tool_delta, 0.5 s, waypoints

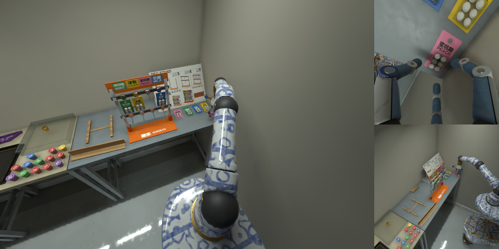R 209 685 723, 5 100 2, 93 -5 37, 68, tips 0 -42 146, 36 21 147, -36 21 146. Base. Head -22 48. Camera 739, 0 74 67, 100 0 0

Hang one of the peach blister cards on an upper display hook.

R503503537499500498501t500500500i500500500m500500500
